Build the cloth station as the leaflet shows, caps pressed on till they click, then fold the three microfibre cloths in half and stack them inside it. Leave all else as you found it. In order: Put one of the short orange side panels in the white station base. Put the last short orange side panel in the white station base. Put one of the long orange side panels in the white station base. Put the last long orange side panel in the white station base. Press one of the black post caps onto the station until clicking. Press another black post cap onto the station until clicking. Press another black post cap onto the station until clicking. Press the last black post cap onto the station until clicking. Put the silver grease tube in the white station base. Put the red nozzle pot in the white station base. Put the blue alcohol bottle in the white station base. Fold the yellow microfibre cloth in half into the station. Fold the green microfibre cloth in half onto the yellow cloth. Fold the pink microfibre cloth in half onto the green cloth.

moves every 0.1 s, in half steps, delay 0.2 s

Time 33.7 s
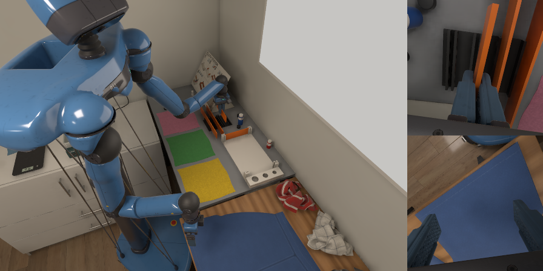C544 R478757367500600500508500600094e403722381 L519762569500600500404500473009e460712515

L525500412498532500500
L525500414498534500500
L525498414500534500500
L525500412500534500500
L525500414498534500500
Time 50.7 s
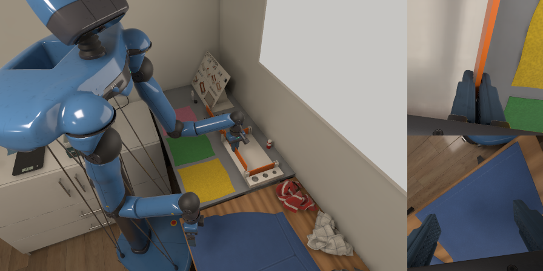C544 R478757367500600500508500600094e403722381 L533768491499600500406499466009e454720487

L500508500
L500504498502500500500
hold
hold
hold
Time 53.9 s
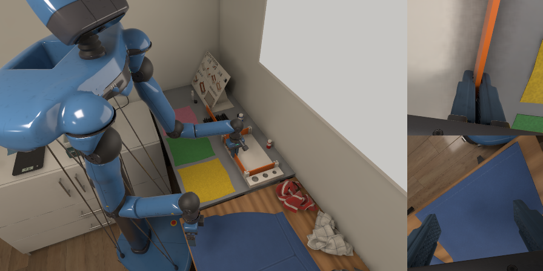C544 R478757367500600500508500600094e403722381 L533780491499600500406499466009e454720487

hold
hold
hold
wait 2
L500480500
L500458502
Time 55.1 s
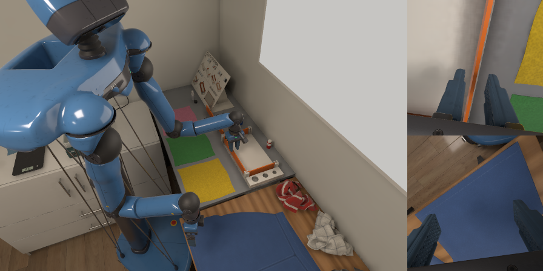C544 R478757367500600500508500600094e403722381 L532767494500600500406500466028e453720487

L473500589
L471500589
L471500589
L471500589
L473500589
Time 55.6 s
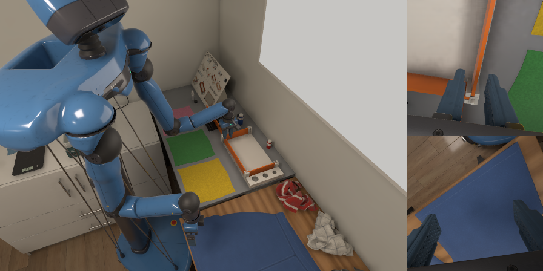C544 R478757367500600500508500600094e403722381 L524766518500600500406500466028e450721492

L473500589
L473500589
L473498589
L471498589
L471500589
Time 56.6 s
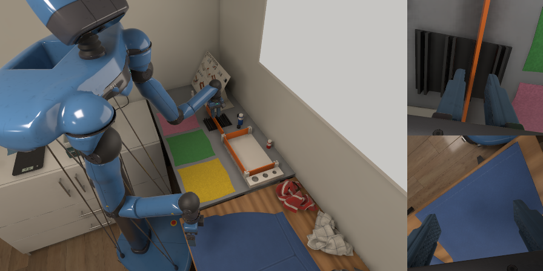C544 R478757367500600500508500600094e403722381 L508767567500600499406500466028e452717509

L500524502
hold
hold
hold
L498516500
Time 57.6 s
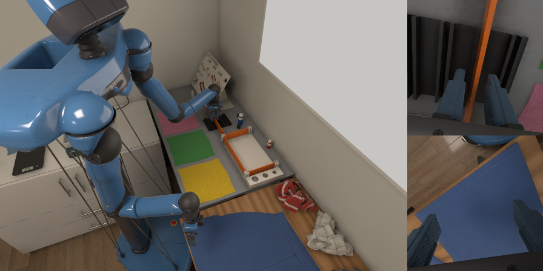C544 R478757367500600500508500600094e403722381 L507779571500600500406500466028e453716512

hold
hold
L500498500500500500472
hold
hold
hold
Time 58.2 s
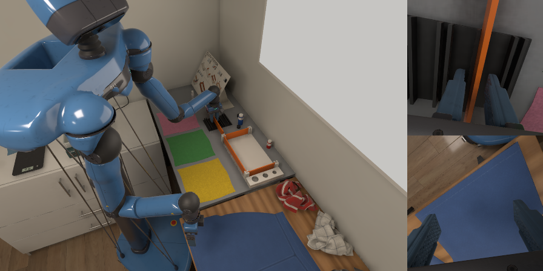C544 R478757367500600500508500600094e403722381 L507781571500600500406500466028e453716512

hold
hold
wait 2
L500482500
L500460500
L500440498
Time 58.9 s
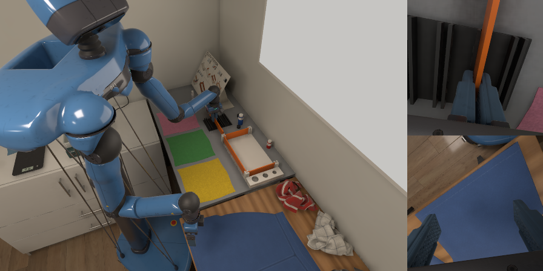C544 R478757367500600500508500600094e403722381 L507781571500600500406500466009e453716512

L500426496
L508428487
L516440472
L528458453
L536474440
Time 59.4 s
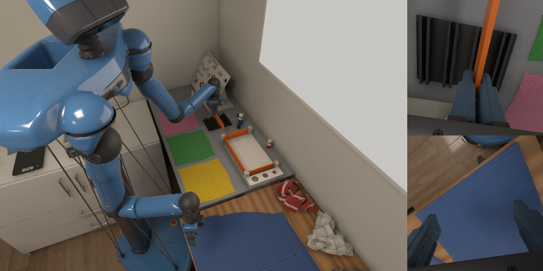C544 R478757367500600500508500600094e403722381 L508764569500600500406500466009e453716512

L543480433
L547482433
L552484440
L559486445
L565488450
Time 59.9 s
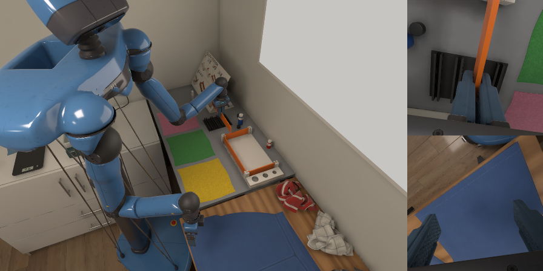C544 R478757367500600500508500600094e403722381 L518756553499600500406500466009e456717507

L567490452
L569490452
L569488452
L567488452
L565490452
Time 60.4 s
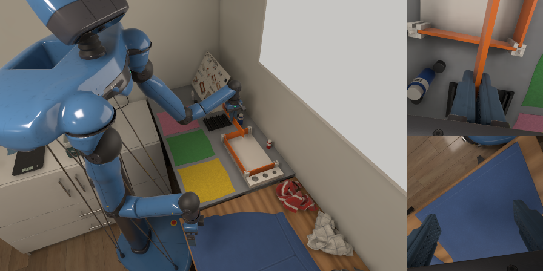C544 R478757367500600500508500600094e403722381 L538753538499600500406499466009e469711504

L551490462
L537492474
L520496486
hold
hold
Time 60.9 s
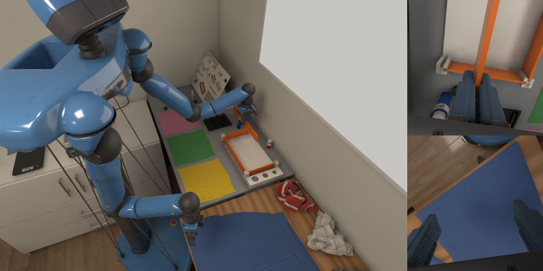C544 R478758367500600500508500600094e403722381 L552751528499600500406500466009e478707502

hold
hold
L511500489
L525502477
L537504464
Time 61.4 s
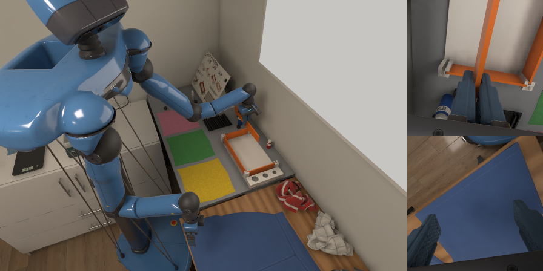C544 R478757367500600500508500600094e403722381 L552751528500600500406500466009e478707502

L546504455
L550504452
L550504452
L550504452
L548504454
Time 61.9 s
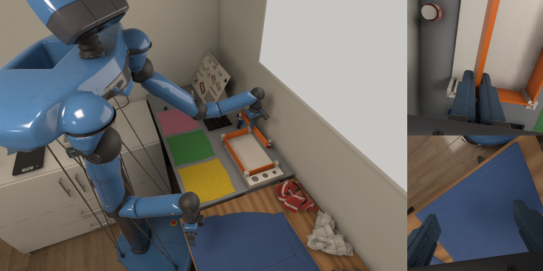C544 R478757367500600500508500600094e403722381 L563752518499600500406499466009e486701499

L539504463
L528502473
L514500486
hold
hold
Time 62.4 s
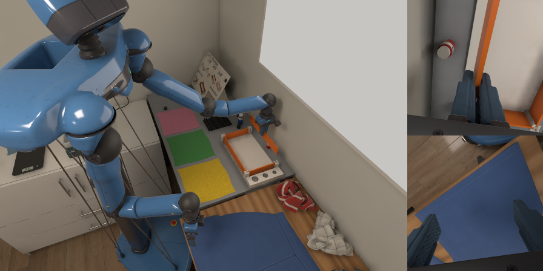C544 R478758367500600500508500600094e403722381 L575754507499600500406499466009e496692495

hold
hold
L500500500
R500510500e500510500 L500510500e502508500
R500526500e500528500 L500526500e502526500
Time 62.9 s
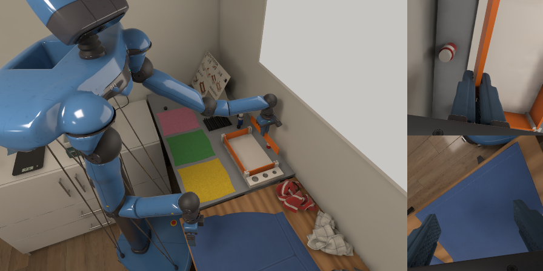C544 R478757367500600500508500600094e403722381 L575754506500600500406500466009e496692495

R500540500e500540500 L500538500e500538500
R500544500e498542500 L500542500e500540500
R500540500e500540500 L500540500e500538500
R498530500e502536500 L500530500e500536500
Re502520500 Le500520500
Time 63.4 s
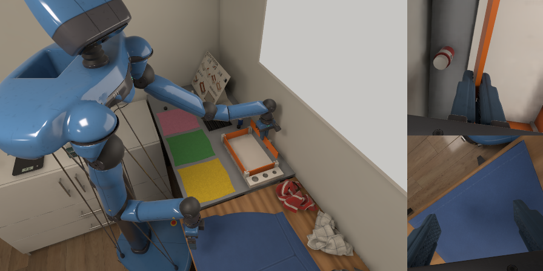C544 R478768367500600500508500600094e403732381 L575764506500600500406500466009e496701495

L498500500
hold
hold
hold
L500504500
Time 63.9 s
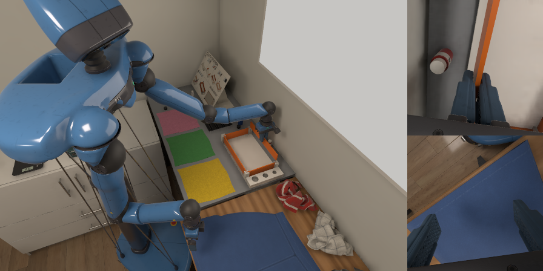C544 R478769367500600500508500600094e403734381 L575766506500600500406500466009e496704495

L500508500498500502500
R500500500
hold
hold
L500502500
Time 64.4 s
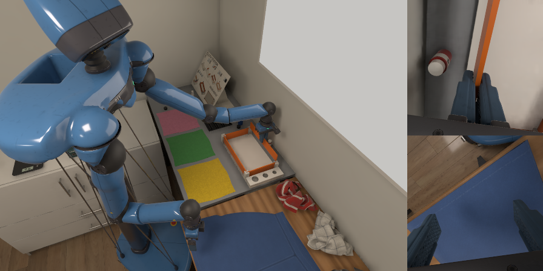C544 R478769367500600500508500600094e403734381 L575767506499600499406499466009e497703495

L500506500502500498500
L500506500
L500508500
L500508500
L500506500
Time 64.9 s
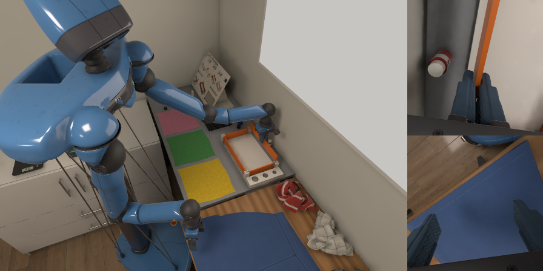C544 R478769367500600500508500600094e403734381 L575768506500600500406500466009e496703495

L500504500
hold
hold
hold
L500504500
L500510500
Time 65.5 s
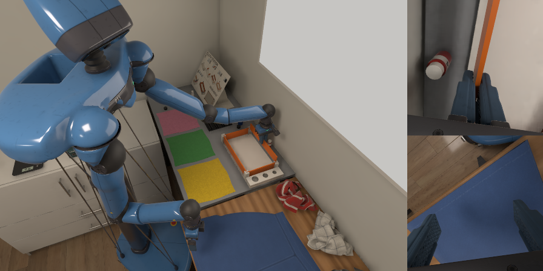C544 R478769367500600500508500600094e403734381 L575770506500600500406500466009e497703495

L500518500
L500524500
L500526500
L500526500
L500526500
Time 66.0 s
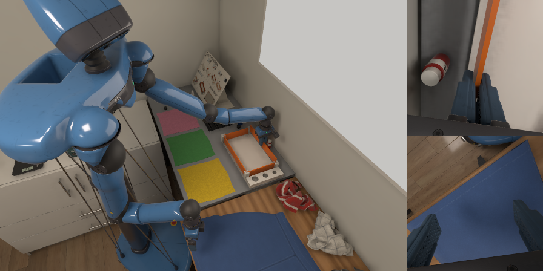C544 R478769367500600500508500600094e403734381 L575775506499600500406500466009e498702495

L500524500
L500520500
L500514500
hold
hold
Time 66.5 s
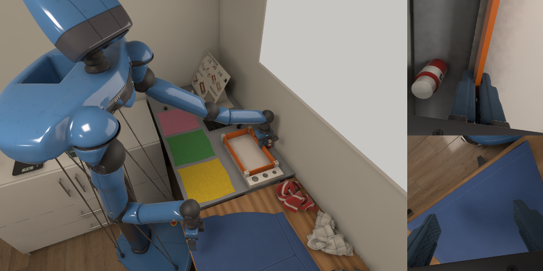C544 R478769367500600500508500600094e403734381 L576780506500600500406500466009e499700496

hold
L498506500
L498500500
hold
L498498500
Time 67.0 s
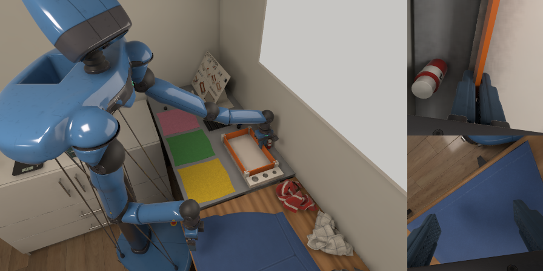C544 R478769367500600500508500600094e403734381 L576780506500600500406500466009e499700495

hold
hold
L500500500500498500518
hold
hold
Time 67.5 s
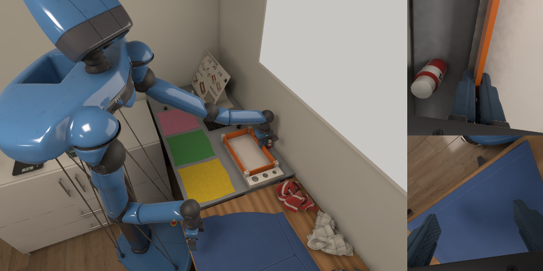C544 R478769367500600500508500600094e403734381 L575780506500600500406500465009e499700495

hold
hold
hold
hold
hold
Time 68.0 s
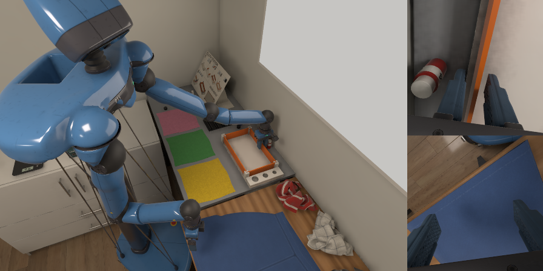C544 R478769367500600500508500600094e403734381 L575780506500600500406500465027e499700495

L500478500
L500454502
L495438507500502500500
L488434519500506500514
L476452543500518500500
L463480568500530502500
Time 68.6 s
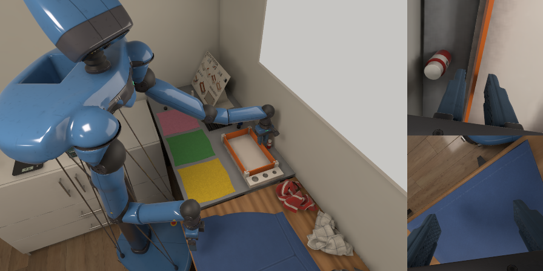C544 R478769367500600500508500600094e403734381 L575769507500600500406500466027e496704495

L455496583500534502500
L453498587500536500500
L453500587500536500500
L453500587500534500500
L453500585500534500500
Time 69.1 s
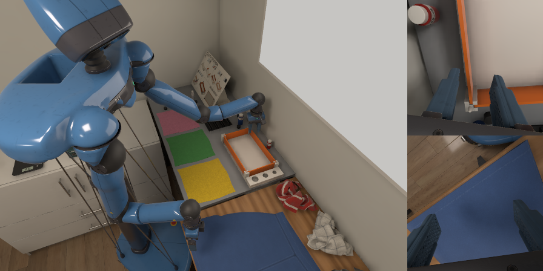C544 R478769367500600500508500600094e403734381 L564764527500600500400500495041e488710503

L453500585502536500500
L453500585502536500500
L458506581500534500500
L468528562500524500500
L479548540502514502500
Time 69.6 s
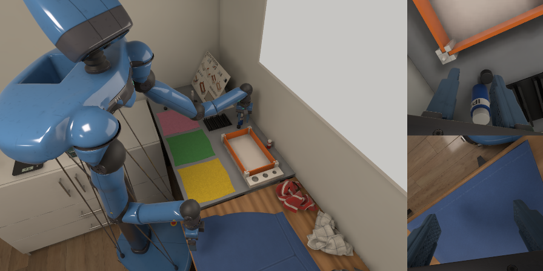C544 R478769367500600500508500600094e403734381 L551765551500600500404500528041e481713513

L490554517502508502500
L498546504
L500526500
L500508500
hold
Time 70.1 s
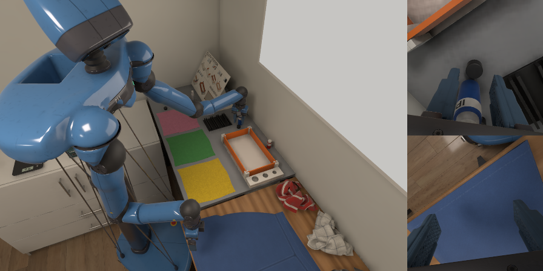C544 R478769367500600500508500600094e403734381 L547777559499600500408499538041e479713517

hold
L500516500
L500534498
L500540498
L500536500500500498500
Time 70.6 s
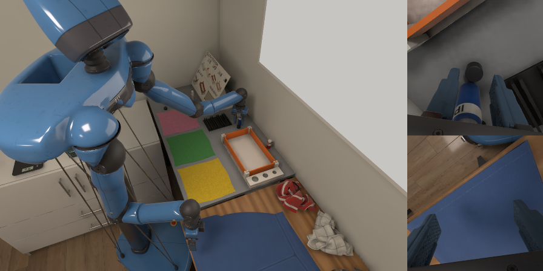C544 R478769367500600500508500600094e403734381 L547780559499600500408499538041e479713517

L500522500
hold
hold
hold
L500500500500500500460
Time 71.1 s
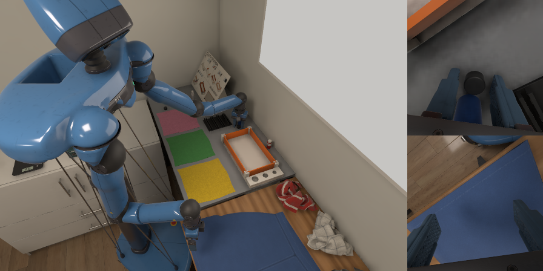C544 R478769367500600500508500600094e403734381 L547786558500600500408500538041e480712517

hold
hold
hold
hold
hold
hold
